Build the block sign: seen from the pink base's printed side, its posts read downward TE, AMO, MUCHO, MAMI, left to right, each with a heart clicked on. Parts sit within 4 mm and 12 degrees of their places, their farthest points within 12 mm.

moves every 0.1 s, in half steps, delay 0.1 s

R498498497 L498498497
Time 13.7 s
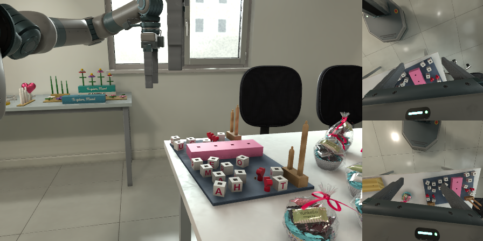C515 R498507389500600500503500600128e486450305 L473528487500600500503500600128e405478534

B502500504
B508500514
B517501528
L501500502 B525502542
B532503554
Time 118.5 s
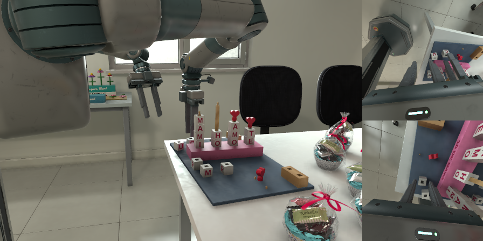C515 R509577492500600500534500406041e536478417 L473559493526587457586500551041e377483548

hold
hold
hold
R500496500
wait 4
R498510497
R497522495
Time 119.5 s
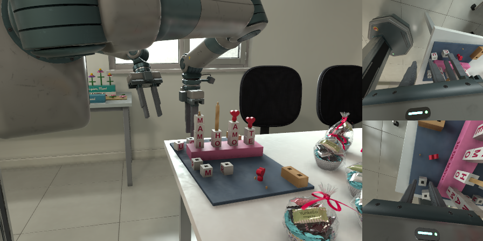C515 R509577493500600500534500406041e536478418 L473559493526587457586500551041e377483548

R497540495
R498550497
R499544496
R501526497
R501510497
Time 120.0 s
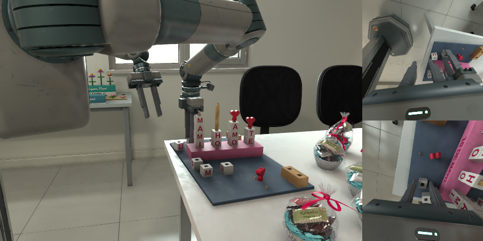C515 R509585492500600500534500406041e535484418 L473559493526587457586500551041e377483548

hold
hold
R499498498500500500460
hold
hold
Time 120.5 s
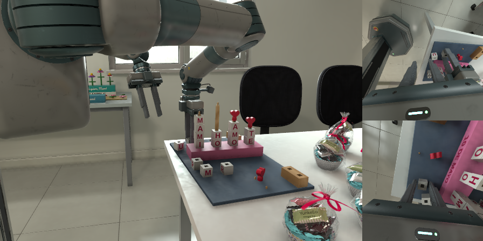C515 R509586492500600500534500406028e535484419 L473559493526587457586500551041e377483548

hold
R501488497
R501472497
R503440493500502500500
R505404489500504500500
R510376483500506500500
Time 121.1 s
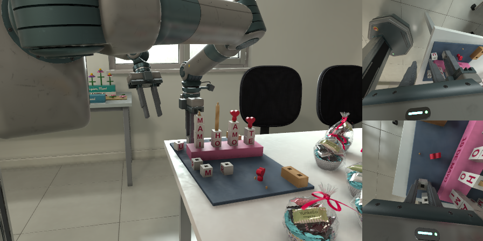C515 R509581492500600500533500406028e536479417 L473559493526586457586500551041e377483548

R519362475498508501500
R528360463498510501500
R539362454498512501500
R548370443498512501500
R557376431498510501500
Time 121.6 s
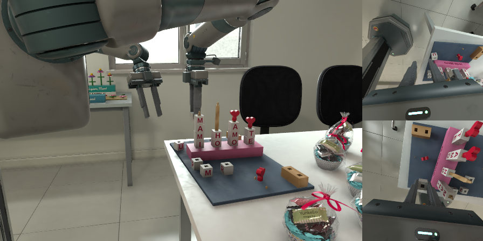C515 R514553486500600500527500404028e542461407 L473559493526586457586500551041e377483548

R564392424498510501500
R570408418498510501500
R564440424498508501500
R548476440
R530502462
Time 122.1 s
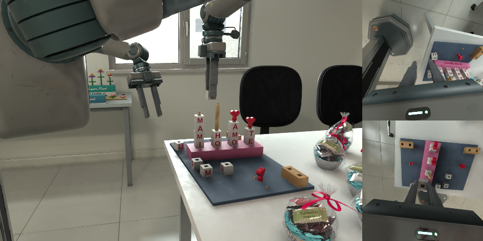C515 R528534472499600500521500402028e550451390 L473559493526586457586500551041e377483548

R515508480
R504504492499502498500
hold
hold
hold
